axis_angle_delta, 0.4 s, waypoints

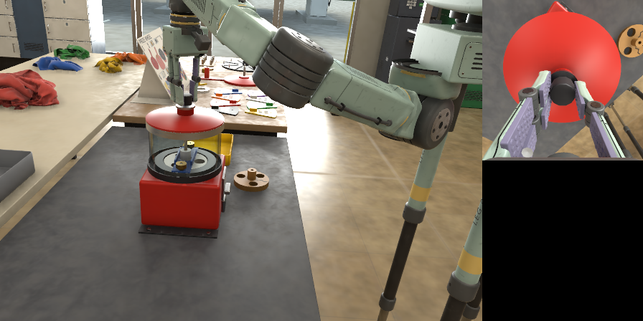R 713 -84 305, 0 0 -100, -79 -61 0, 28. Base. Camera 568 794 554, 1 -91 -42, -100 -4 6

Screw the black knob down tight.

position: -0.1 0.2 0.0; rotation: 0.00 0.00 -1.00 51.5; gripper: 1.9
base: 0.0 0.0 0.0
